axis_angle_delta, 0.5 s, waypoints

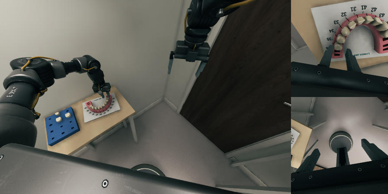R 521 -85 422, 0 0 -100, 0 -100 0, 110. L 576 405 90, 1 0 -100, -25 97 0, 33. Base. Camera 126 13 700, 63 11 -77, 18 -98 0

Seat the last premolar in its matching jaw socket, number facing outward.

right position: 0.0 0.0 0.0
left position: -10.5 17.3 1.2; rotation: -0.02 -0.01 1.00 17.7; gripper: 4.0
base: 0.0 0.0 0.0
